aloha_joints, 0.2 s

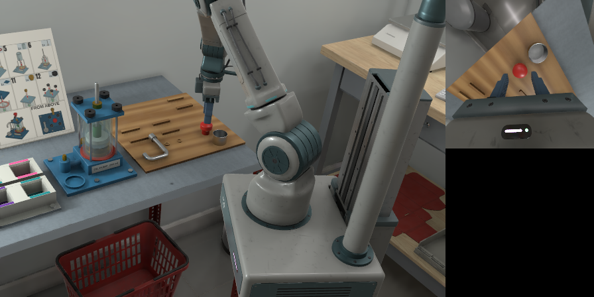R joints 43 38 -42 114 38 42 76, 174 -446 924, 0 0 -100, 7 100 0, 49. Torso joints 555. Base. Camera 406 967 1750, -17 -82 -55, -99 13 12
[0.749, 0.669, -0.732, 1.987, 0.666, 0.740, 1.327, 0.45, 0.555, 0.000, 0.000, 0.000]

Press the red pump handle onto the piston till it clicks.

[0.775, 0.701, -0.697, 1.995, 0.702, 0.700, 1.297, 0.45, 0.555, 0.000, 0.000, 0.000]
